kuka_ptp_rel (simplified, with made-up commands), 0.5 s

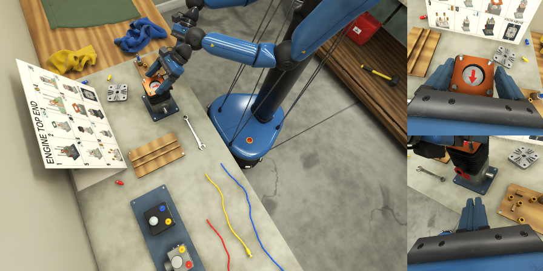R joints 8 -19 116 37 -61 129, 452 -148 128, 62 44 -64, 58 -82 0, 4. L joints -39 12 87 -36 -58 -133, 592 -52 155, 80 0 -60, 0 -100 0, 80. Torso joints 824. Base. Camera 698 484 853, -22 -33 -92, -88 48 3

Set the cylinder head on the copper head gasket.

R: GRIP(6.8)
L: GRIP(93.7)
